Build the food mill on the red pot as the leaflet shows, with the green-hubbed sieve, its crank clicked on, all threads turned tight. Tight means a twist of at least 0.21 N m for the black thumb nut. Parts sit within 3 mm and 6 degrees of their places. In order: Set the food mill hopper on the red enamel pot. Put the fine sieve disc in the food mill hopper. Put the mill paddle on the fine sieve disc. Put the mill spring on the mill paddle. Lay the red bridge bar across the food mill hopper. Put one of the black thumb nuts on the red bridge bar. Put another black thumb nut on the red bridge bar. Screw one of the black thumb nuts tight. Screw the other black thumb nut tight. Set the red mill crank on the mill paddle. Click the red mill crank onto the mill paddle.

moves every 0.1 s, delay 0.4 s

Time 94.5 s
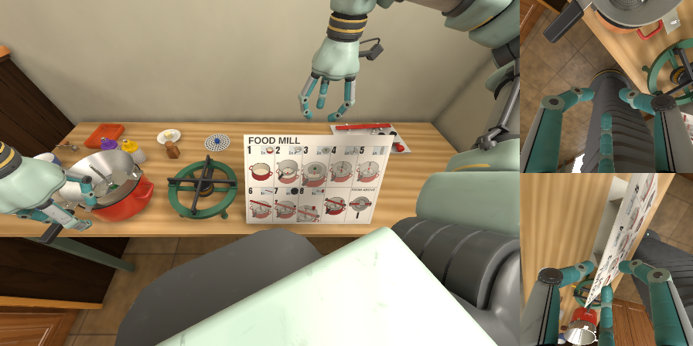C552 R540564347500600500480500402043t500470647i525514647m474515647e607520323 L408589293501600500521500598043t500530646i525485646m474485647e366540239 E476552

B471438530
B471437531
B471438531
B472441529
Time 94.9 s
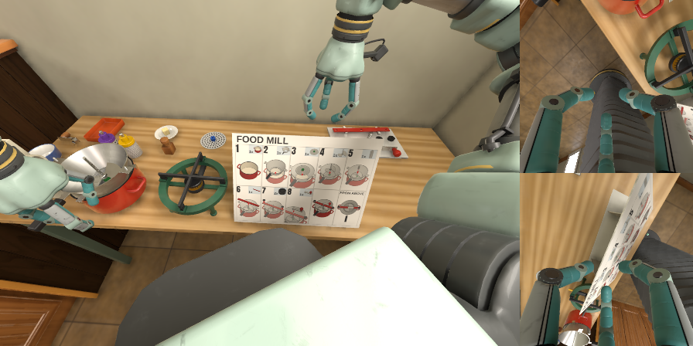C552 R541564347499600500479500402043t500470647i525514647m474515647e607521323 L409588293500600500521500598043t500530646i525485646m474485647e366539239 E476552

B474445526
B477451523
B481460519
B486471515
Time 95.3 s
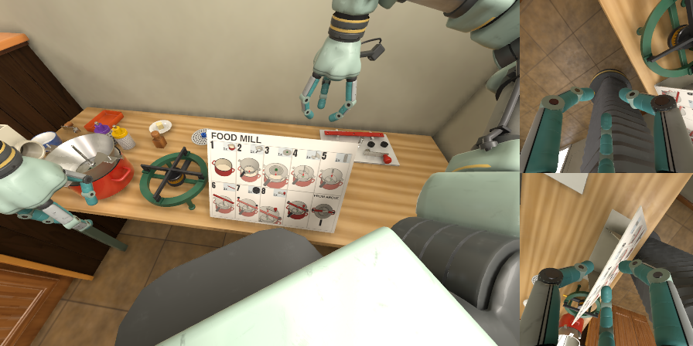C552 R539564348500600500480500402043t500470647i525514647m474515647e606520323 L408588293501600500521500598043t500530646i525485646m474485647e365540239 E476552

B491482509
hold
hold
hold
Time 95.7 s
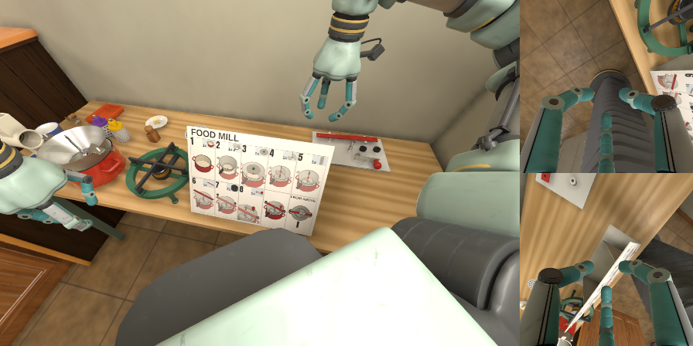C552 R539564348499600500480500402043t500470647i525514647m474515647e602520323 L407588294500600500521500598043t500530646i525485646m474485647e361540240 E476552

hold
hold
hold
hold
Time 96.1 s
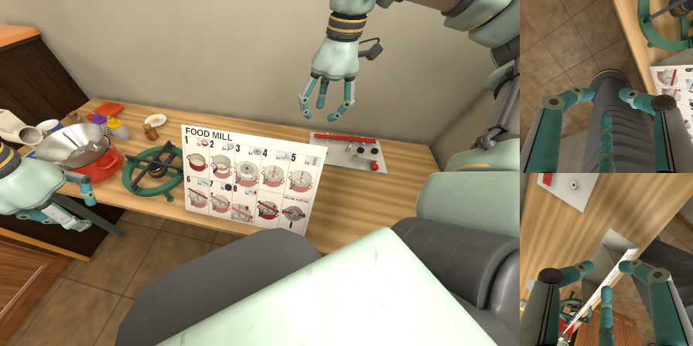C552 R539564347500600500480500402043t500470647i525514647m474515647e603520323 L407588293501600500521500598043t500530646i525485646m474485647e362540240 E476552

hold
hold
R500500499t500502500i498499500m501500500
R506506504500498500500t500502499i497499499m502499499
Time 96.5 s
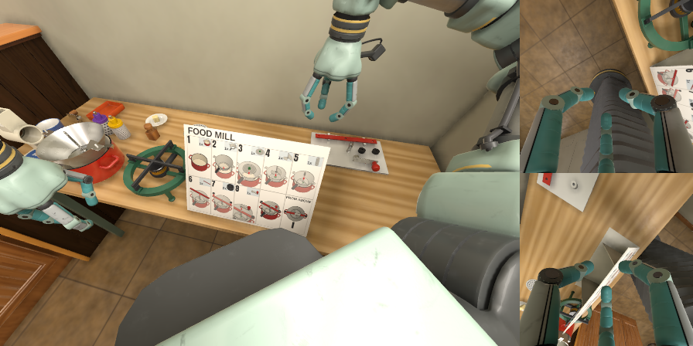C552 R540564347500600500480500402043t500470647i525514647m474515647e604520322 L408588293500600500521500598043t500530646i525485646m474485647e362539240 E476552

R515514510500496500500t500507498i492496497m507496498
R526525518500493500500t500502500i498499500m501499500
R535534525500490500500t500505499i494496498m506497498
R541541530500488500500t500501501i501500501m500500501
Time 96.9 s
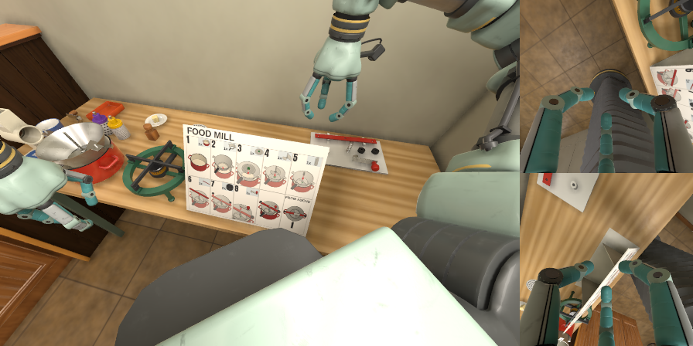C552 R540564347500600500480500402041t500471647i525514647m475515647e605520322 L408588293501600500521500598043t500530646i525485646m474485647e363540240 E476552

R544544533500487500500t500503499i496498499m504498499
R545545534501487500500t500499501i502501502m499500502
R545545534501487500500i502501501m499500501
R545545533501487499500
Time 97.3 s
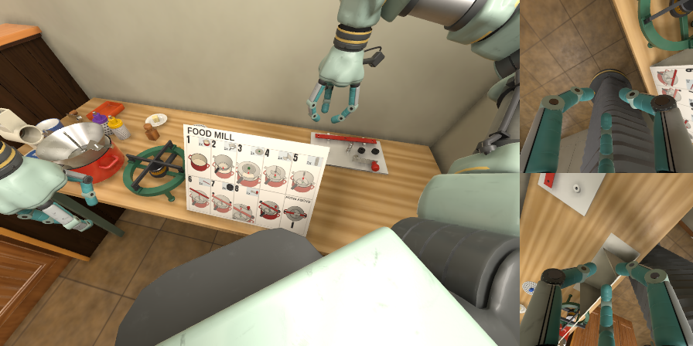C552 R547572353500600500487500401031t500476646i519511645m479512645e610527320 L408588293500600500521500598043t500530646i525485646m474485647e362540240 E476552

R545546533501487499500
R545545533501487499500
R545546534501487500500
R545545534501487500500
